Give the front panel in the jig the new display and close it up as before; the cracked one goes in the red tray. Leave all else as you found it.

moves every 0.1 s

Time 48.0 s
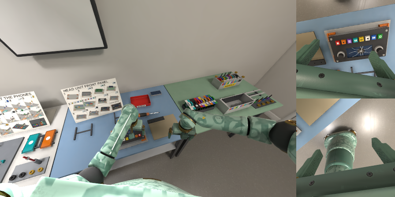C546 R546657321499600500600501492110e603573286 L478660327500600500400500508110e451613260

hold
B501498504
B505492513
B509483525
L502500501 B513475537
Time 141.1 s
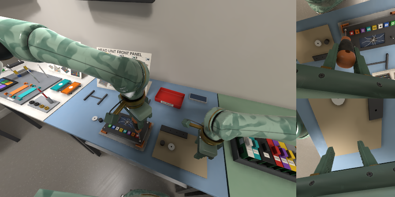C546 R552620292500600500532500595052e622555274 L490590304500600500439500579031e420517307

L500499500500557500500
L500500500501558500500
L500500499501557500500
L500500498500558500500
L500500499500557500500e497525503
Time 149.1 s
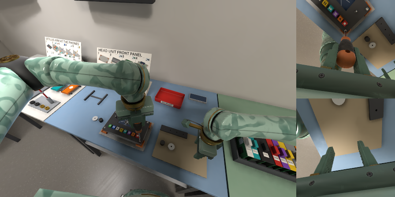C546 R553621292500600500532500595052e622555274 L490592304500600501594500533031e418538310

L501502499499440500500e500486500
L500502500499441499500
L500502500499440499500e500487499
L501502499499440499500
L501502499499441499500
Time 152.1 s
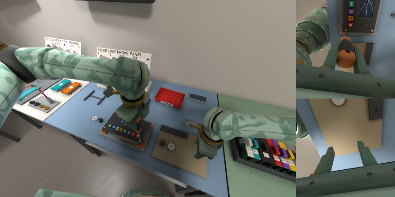C546 R552620292500600500532500595052e622555274 L490590304500600500561500579031e417533310

L500499499500558500500e501523501
L500499499500557500500
L500500499501557500500
L500500499501558500500
L500500499500557500500e503523499
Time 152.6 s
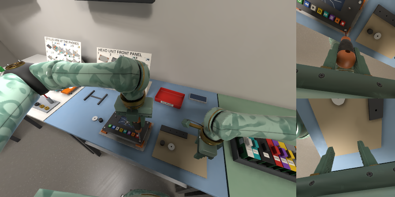C546 R552620292500600500532500595052e622555274 L490590304500600500598500481031e418545310

L500500500500557500500
L500500500500558500500
L499500500500558500500e505522497
L499500499500557500500e504517498
L500500499500553500500e501505500
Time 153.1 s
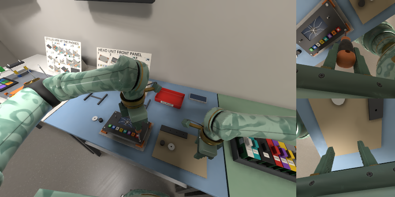C546 R552620292500600500532500595052e622555274 L490590304500600500527500404031e420556309

L500503499500533500500
L500506500500507500500
L500506499500477500500
L500505500500452500500
L500505500500442500500
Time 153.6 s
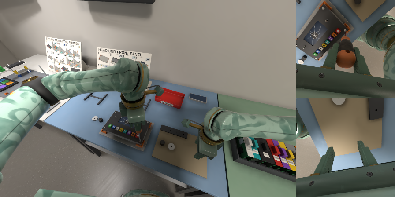C546 R553620292500600500532500595052e622555274 L490591304500600500534500406031e419553310

L500505500500441500500
L500505500500441501500
L500505500500440501500e499483501
L500505500499440501500
L500505500499440500500
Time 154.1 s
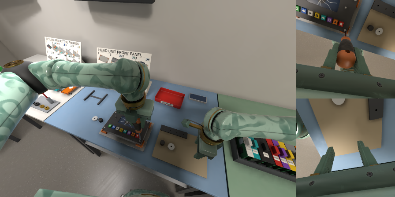C546 R552620292500600500532500595052e622555274 L490591304501600500599499489031e418541310

L499505499499440500500
L500505499499441501500
L500505499499440501500e502488500
L500505499498440500500e501493500
L499505499498440500500
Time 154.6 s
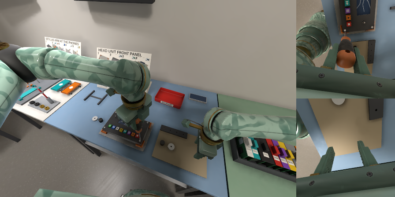C546 R552620292500600500532500595052e622555274 L490591304500600501553499585031e418531310

L500505499498441500500
L500505498498441500500
L500505498499440499500
L500505498498440499500
L500505499498440499500e502485497
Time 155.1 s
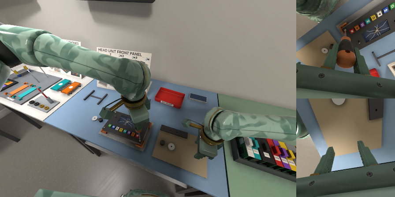C546 R553620292500600500532500595052e622555274 L490591304499600502447498585031e420518308

L500505499498441499500e503487497
L500505498498440499500
L500505498499440499500
L501505498499444499500
L501505499499466498500
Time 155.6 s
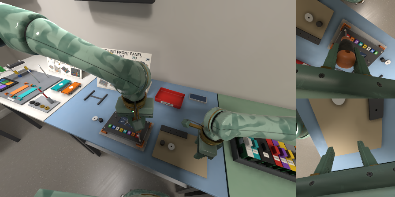C546 R552620292500600500532500595052e622555274 L490591304498600501400498493031e424507305

L500505499499487498500
hold
hold
L501505499499505499500
L501503499499509499500
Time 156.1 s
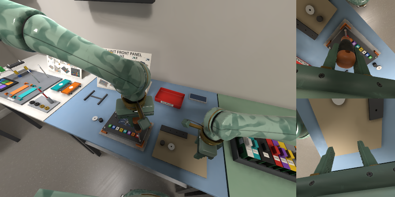C546 R552620292500600500532500595052e622555274 L490591304498600501401499485031e424507305

L500500499499507498500
L500496499499506498500
L500495500499524499500
L500497500500546500500
L500500500501555500500
